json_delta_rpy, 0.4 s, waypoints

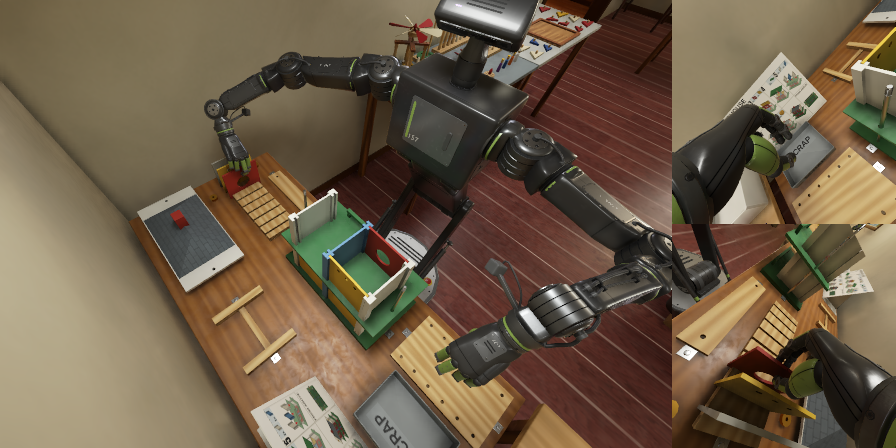R 421 -534 108, 13 0 -99, 7 100 1, 17, tips 15 31 125, 24 63 126, 6 63 125, -10 41 66, -21 40 59. L 492 371 308, 0 -1 -100, -95 32 -1, 21, tips 15 -29 124, 24 -64 126, 7 -65 125, -10 -41 66, -22 -39 60. Base. Camera 760 285 939, -42 -39 -82, -72 70 4

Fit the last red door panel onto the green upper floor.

{"right": {"position": {"x": 0.0, "y": -0.1, "z": 0.2}, "grip": 0.00, "thumb": {"thumb_x": 0.1, "thumb_y": 9.6, "thumb_z": 0.1}, "index": {"index_x": -0.5, "index_y": -12.1, "index_z": 0.1}, "middle": {"middle_x": 0.0, "middle_y": -9.3, "middle_z": 0.9}, "ring": {"ring_x": 0.0, "ring_y": 0.0, "ring_z": -0.4}, "little": {"little_x": 0.2, "little_y": 0.0, "little_z": -0.3}}, "left": {"position": {"x": 0.2, "y": -0.2, "z": 0.0}, "rotation": {"roll": -0.1, "pitch": 0.0, "yaw": 0.0}, "thumb": {"thumb_x": 0.0, "thumb_y": 0.8, "thumb_z": 0.0}, "index": {"index_x": 0.1, "index_y": -0.9, "index_z": 0.0}, "ring": {"ring_x": 0.0, "ring_y": -0.1, "ring_z": -0.2}, "little": {"little_x": 0.6, "little_y": -0.1, "little_z": -0.5}}}
